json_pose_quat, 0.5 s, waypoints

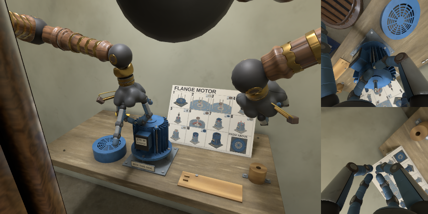R 579 -412 289, 78 -26 -57, 12 95 -27, 19, tips 0 -19 179, 19 0 178, 0 19 178, -20 0 178. L 491 55 192, 15 -6 -99, 2 100 -5, 14, tips 0 17 163, 146 0 157, 0 -17 163, -146 0 158. Base. Camera -138 -316 569, 85 35 -39, 37 -93 -2
{"right": {"position": [0.579, -0.412, 0.289], "rotation": [0.437, -0.006, 0.886, -0.151], "gripper": 0.019, "thumb": [0.000, -0.019, 0.179], "index": [0.019, 0.000, 0.178], "middle": [0.000, 0.019, 0.178], "ring": [-0.020, 0.000, 0.178]}, "left": {"position": [0.491, 0.055, 0.192], "rotation": [0.077, 0.009, 0.997, -0.027], "gripper": 0.014, "thumb": [0.000, 0.017, 0.163], "index": [0.146, 0.000, 0.157], "middle": [0.000, -0.017, 0.163], "ring": [-0.146, 0.000, 0.158]}, "base": [0.000, 0.000, 0.000]}

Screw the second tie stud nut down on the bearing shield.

{"right": {"position": [0.579, -0.412, 0.288]}, "left": {"position": [0.490, 0.056, 0.191], "rotation": [-0.007, -0.530, 0.847, -0.047], "thumb": [0.000, 0.016, 0.163], "index": [0.146, 0.000, 0.158]}}
